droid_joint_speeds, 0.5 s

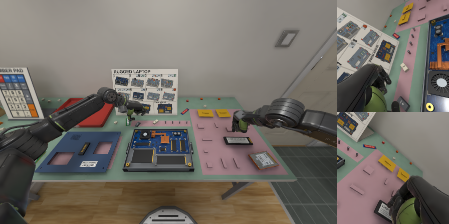R joints 92 78 -90 128 -117 70 -125, 431 -303 913, -3 -1 -100, 100 -1 -3, 0, tips 21 44 80, 17 48 125, 6 43 75, -10 41 66, -22 38 60. L joints 71 44 -71 83 84 -59 -14, 574 177 848, -1 1 -100, -65 76 1, 24, tips 16 -19 106, 16 -74 108, 6 -43 74, -10 -40 66, -21 -39 60. Torso joints 344. Base. Head 0 42. Camera 106 0 1319, 74 0 -67, 0 -100 0

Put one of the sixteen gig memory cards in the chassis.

[0.00, 0.00, 0.00, 0.00, 0.00, 0.00, 0.00, 1.00, 0.000, 0.000, 0.000, 0.000, 0.000, 0.000, 0.000, 0.000, 0.000, 0.000, 0.000, 0.000, 0.000, 0.000, 0.000, 0.03, -0.32, 0.21, -1.28, 0.58, -0.60, -1.83, 0.76, 0.002, 0.003, 0.001, 0.001, -0.003, 0.001, 0.000, 0.000, 0.003, 0.001, 0.000, 0.003, 0.000, 0.000, 0.002, 0.000, 0.000, 0.000, 0.000, 0.00, 0.00]
